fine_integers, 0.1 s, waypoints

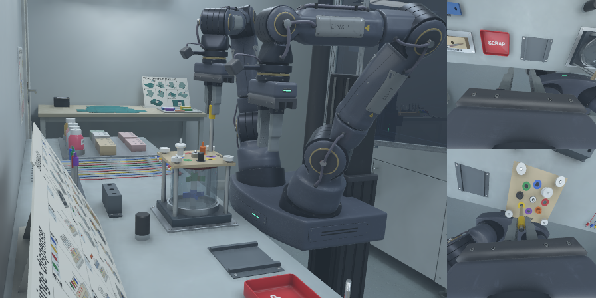R 299 7 307, 0 0 -100, 34 -94 0, 15. L 308 341 280, 0 0 -100, 0 -100 0, 34. Base. Camera 722 1091 432, -38 -90 -19, -92 38 5
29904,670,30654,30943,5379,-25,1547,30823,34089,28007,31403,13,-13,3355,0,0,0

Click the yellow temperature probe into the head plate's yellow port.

29861,726,30106,31002,5379,-59,24,30917,34071,27985,31421,-68,76,3355,59,-19,1
